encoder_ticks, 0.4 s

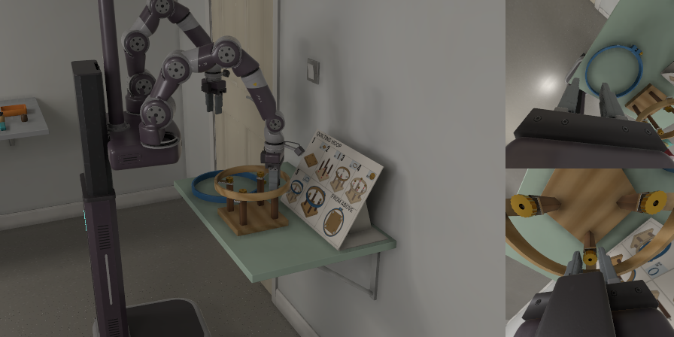R joints 18 27 35 93 0 26 -168, 421 -305 148, 0 0 -100, 50 87 0, 33. L joints 1 -4 30 117 1 38 -152, 341 190 281, -1 -1 -100, 48 -87 0, 39. Torso joints 789. Base. Camera -228 -2114 972, 28 89 -37, 95 -30 -1
2251,2351,2441,3101,2047,2345,137,33,2056,2002,2386,3375,2058,2483,314,39,789,0,0,2048

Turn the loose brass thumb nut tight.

2251,2352,2441,3100,2047,2346,344,0,2055,2001,2386,3375,2058,2483,314,39,789,0,0,2048
